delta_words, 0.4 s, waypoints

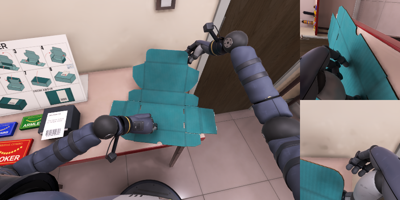R 168 438 550, -59 81 1, 8 4 100, 42, tips 14 18 124, 21 76 125, 4 75 125, -12 76 122, -28 78 109. L -20 573 280, 7 82 58, -99 1 10, 41, tips 10 -10 124, 12 -89 125, 6 -44 70, -10 -41 62, -21 -40 56. Base. Head 9 54. Camera 587, 0 81 58, 100 0 0

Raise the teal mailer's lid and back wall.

R left 19 up 56 near 98 tipnear 3 ccw 5 tipright 5 open 1t503499500r500500500l500500500 L left 3 down 12 tipnear 1 tipleft 1 open 3t505504500i503502500m500500503r500501501l500500502
